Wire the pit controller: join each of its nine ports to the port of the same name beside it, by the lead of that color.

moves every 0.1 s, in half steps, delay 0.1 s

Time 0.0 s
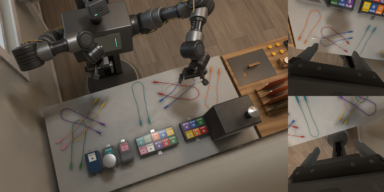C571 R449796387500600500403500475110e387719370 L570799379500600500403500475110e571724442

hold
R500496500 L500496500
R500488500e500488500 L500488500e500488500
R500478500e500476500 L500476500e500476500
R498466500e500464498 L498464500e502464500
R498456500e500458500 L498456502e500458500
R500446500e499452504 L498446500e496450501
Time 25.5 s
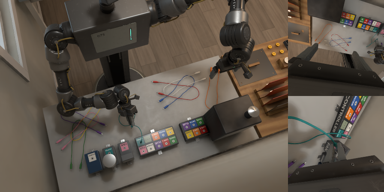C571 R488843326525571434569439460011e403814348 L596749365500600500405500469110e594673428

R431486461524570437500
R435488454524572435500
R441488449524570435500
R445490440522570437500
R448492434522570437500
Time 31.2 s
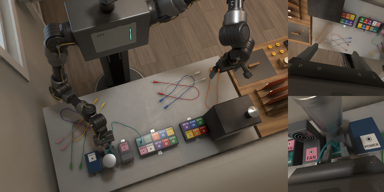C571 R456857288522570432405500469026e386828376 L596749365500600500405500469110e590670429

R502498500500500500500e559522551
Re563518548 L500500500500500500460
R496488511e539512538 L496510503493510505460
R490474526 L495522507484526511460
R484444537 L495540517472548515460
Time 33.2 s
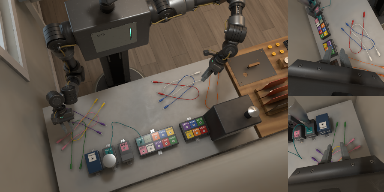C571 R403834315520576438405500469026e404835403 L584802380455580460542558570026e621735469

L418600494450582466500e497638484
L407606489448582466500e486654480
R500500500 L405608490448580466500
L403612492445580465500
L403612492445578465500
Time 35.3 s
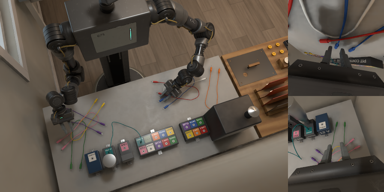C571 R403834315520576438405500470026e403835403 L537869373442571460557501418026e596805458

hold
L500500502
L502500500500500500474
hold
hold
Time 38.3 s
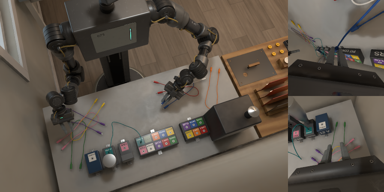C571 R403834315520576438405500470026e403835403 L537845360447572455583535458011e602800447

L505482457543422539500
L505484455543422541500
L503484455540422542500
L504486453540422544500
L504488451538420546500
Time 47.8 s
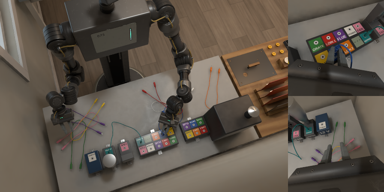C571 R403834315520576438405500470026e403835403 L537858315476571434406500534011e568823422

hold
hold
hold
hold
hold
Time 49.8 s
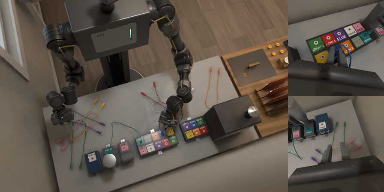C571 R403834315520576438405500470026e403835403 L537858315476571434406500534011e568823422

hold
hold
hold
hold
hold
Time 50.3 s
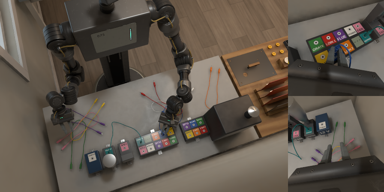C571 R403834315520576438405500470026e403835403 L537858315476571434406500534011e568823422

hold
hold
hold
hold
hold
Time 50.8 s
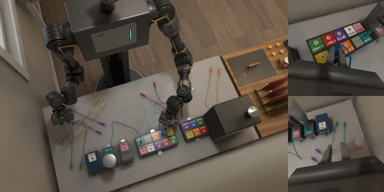C571 R403834315520576438405500470026e403835403 L537858315476571434406500534011e568823422

hold
hold
hold
hold
hold
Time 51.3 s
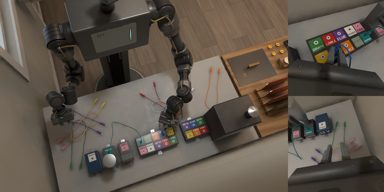C571 R403834315520576438405500470026e403835403 L537858315476571434406500534011e568823422

hold
hold
hold
hold
hold
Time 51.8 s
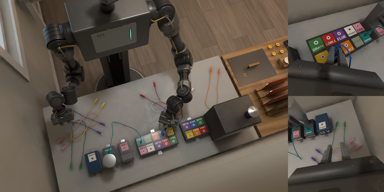C571 R403834315520576438405500470026e403835403 L537858315476571434406500534011e568823422

hold
hold
hold
hold
hold
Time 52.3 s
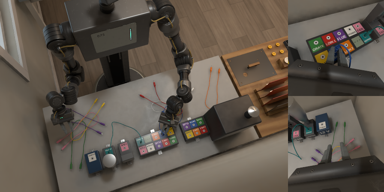C571 R403834315520576438405500470026e403835403 L537858315476571434406500534011e568823422

hold
hold
hold
hold
hold
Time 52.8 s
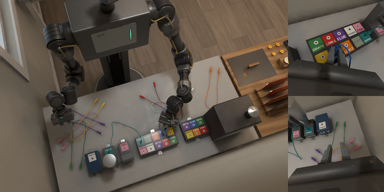C571 R403834315520576438405500470026e403835403 L537858315476571434406500534011e568823422

hold
hold
hold
hold
hold
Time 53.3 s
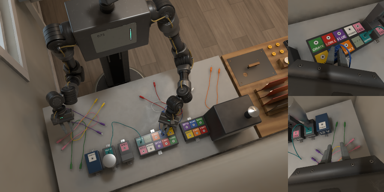C571 R403834315520576438405500470026e403835403 L537858315476571434406500534011e568823422

hold
hold
hold
hold
hold
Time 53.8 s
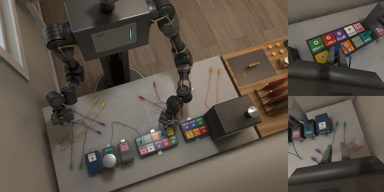C571 R403834315520576438405500470026e403835403 L537858315476571434406500534011e568823422

hold
hold
hold
hold
hold
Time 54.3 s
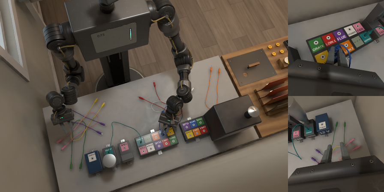C571 R403834315520576438405500470026e403835403 L537858315476571434406500534011e568823422

hold
hold
hold
hold
hold
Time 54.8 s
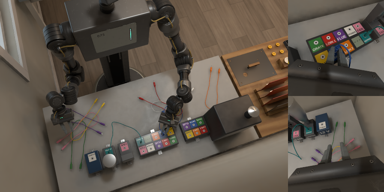C571 R403834315520576438405500470026e403835403 L537858315476571434406500534011e568823422

hold
hold
hold
hold
hold
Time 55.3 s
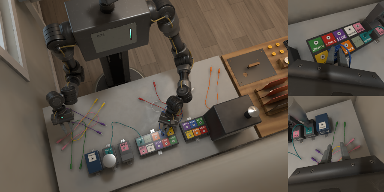C571 R403834315520576438405500470026e403835403 L537858315476571434406500534011e568823422

hold
hold
hold
hold
hold
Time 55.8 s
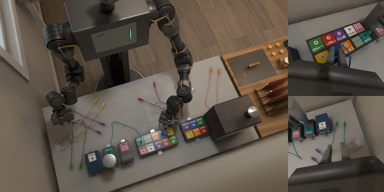C571 R403834315520576438405500470026e403835403 L537858315476571434406500534011e568823422

hold
hold
hold
hold
hold
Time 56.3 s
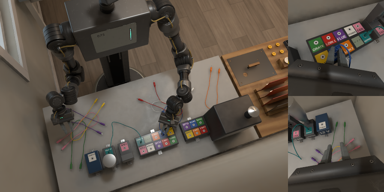C571 R403834315520576438405500470026e403835403 L537858315476571434406500534011e568823422

hold
hold
hold
hold
hold
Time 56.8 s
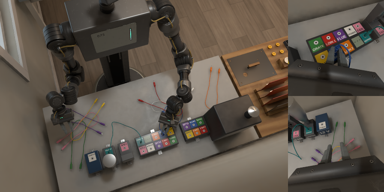C571 R403834315520576438405500470026e403835403 L537858315476571434406500534011e568823422

hold
hold
hold
hold
hold
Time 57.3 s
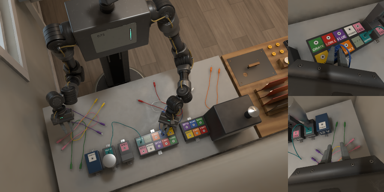C571 R403834315520576438405500470026e403835403 L537858315476571434406500534011e568823422

hold
hold
hold
hold
hold
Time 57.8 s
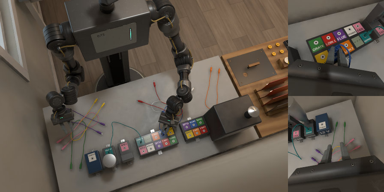C571 R403834315520576438405500470026e403835403 L537858315476571434406500534011e568823422

hold
hold
hold
hold
hold
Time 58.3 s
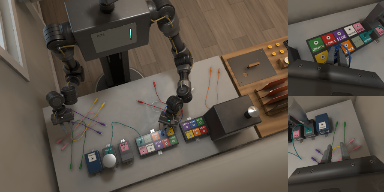C571 R403834315520576438405500470026e403835403 L537858315476571434406500534011e568823422

hold
hold
hold
hold
hold
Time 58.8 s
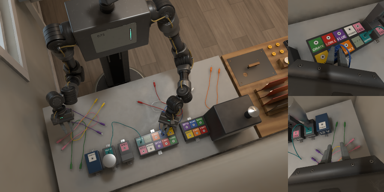C571 R403834315520576438405500470026e403835403 L537858315476571434406500534011e568823422

hold
hold
hold
hold
hold
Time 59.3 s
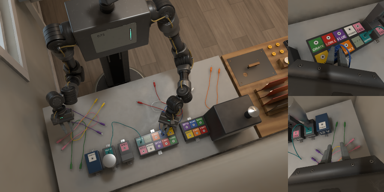C571 R403834315520576438405500470026e403835403 L537858315476571434406500534011e568823422

hold
hold
hold
hold
hold
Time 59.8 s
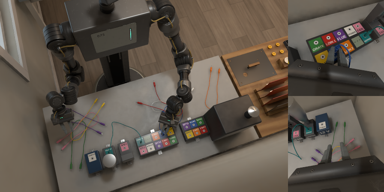C571 R403834315520576438405500470026e403835403 L537858315476571434406500534011e568823422

hold
hold
hold
hold
hold
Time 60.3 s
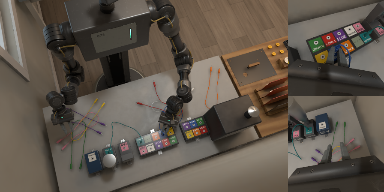C571 R403834315520576438405500470026e403835403 L537858315476571434406500534011e568823422

hold
hold
hold
hold
hold
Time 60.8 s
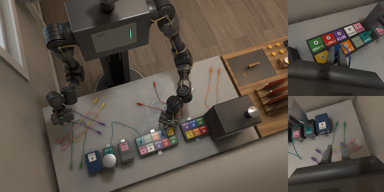C571 R403834315520576438405500470026e403835403 L537858315476571434406500534011e568823422

hold
hold
hold
hold
hold
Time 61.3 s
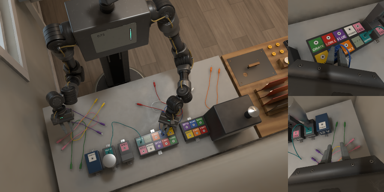C571 R403834315520576438405500470026e403835403 L537858315476571434406500534011e568823422

hold
hold
hold
hold
hold
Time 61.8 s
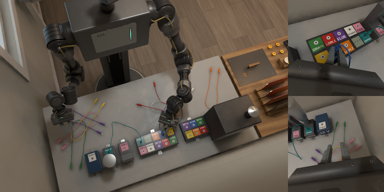C571 R403834315520576438405500470026e403835403 L537858315476571434406500534011e568823422

hold
hold
hold
hold
hold
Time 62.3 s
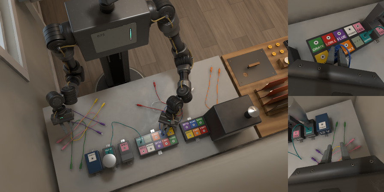C571 R403834315520576438405500470026e403835403 L537858315476571434406500534011e568823422

hold
hold
hold
hold
hold
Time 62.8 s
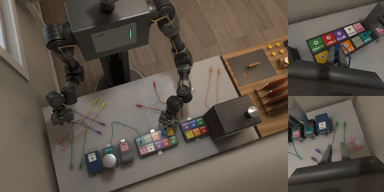C571 R403834315520576438405500470026e403835403 L537858315476571434406500534011e568823422

hold
hold
hold
hold
hold
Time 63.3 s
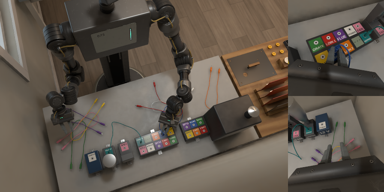C571 R403834315520576438405500470026e403835403 L537858315476571434406500534011e568823422

hold
hold
hold
hold
hold
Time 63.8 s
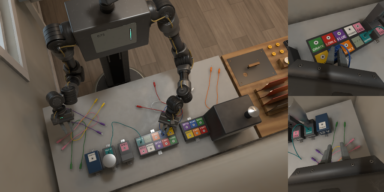C571 R403834315520576438405500470026e403835403 L537858315476571434406500534011e568823422

hold
hold
hold
hold
hold
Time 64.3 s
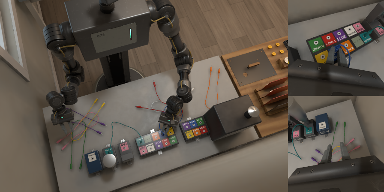C571 R403834315520576438405500470026e403835403 L537858315476571434406500534011e568823422

hold
hold
hold
hold
hold
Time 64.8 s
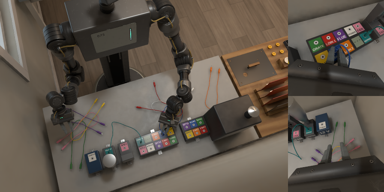C571 R403834315520576438405500470026e403835403 L537858315476571434406500534011e568823422

hold
hold
hold
L500498500500500500510
L500500500500500500515
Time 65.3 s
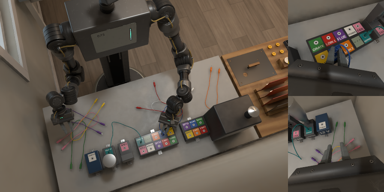C571 R403834315520576438405500470026e403835403 L537858315476571434406500534012e568823422

hold
hold
hold
L500498502
L505482515
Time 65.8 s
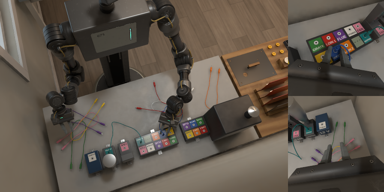C571 R403834315520576438405500470026e403835403 L537858315476571434406500534026e568822422

L512460533
L516428544504502501500
L514408548513504504500
L513422542529508505500e582420419
L510452535547514504500e601378392
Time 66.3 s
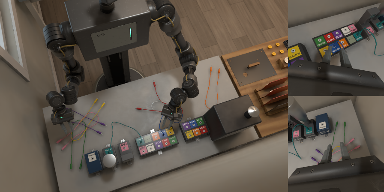C571 R403834315520576438405500470026e403835403 L539843324474574438407497536026e575819422

L510474533560516504500e608340382
L510490537570512506500e586322384
L513506542578508507500e548330386
L511512543584500506500e502344382
L511512543590490503500e463360376
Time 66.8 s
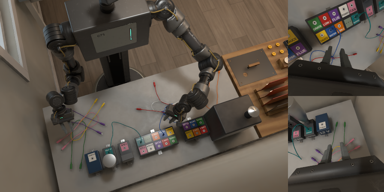C571 R403834315520576438405500470026e403835403 L541840334465593494411469534026e594776389

L511510541589472497500e436386387
L511510539581454486500e426420407
L508514537569442476500e429452429
L506520537560434470500e446474454
L504544534549436467500e452500470
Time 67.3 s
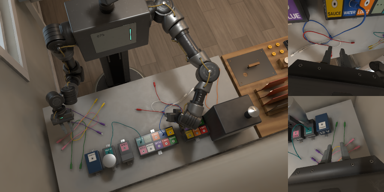C571 R403834315520576438405500470026e403835403 L543844343466585540407475475026e579758369

L502576524539442467500e447526476
L500586514526458475500e448540480
L499574506514476486500e455542487
L500546500505488493500e473530494
L500522500
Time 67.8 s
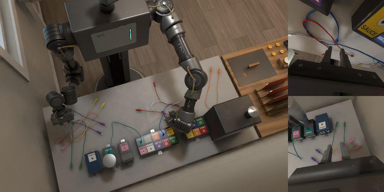C571 R403834315520576439405500470026e403835403 L544861347467581548418500443026e568766364

hold
hold
hold
hold
hold
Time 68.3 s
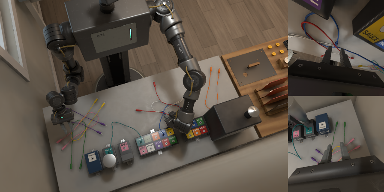C571 R403834315520576438405500470026e403835403 L544862347467582547418500442026e567766364

hold
hold
hold
hold
hold
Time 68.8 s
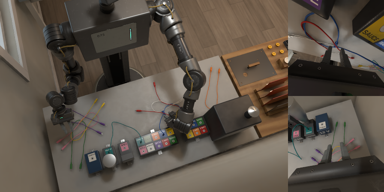C571 R403834315520576438405500470026e403835403 L544862347467582547418500442026e568766364

hold
hold
hold
hold
hold
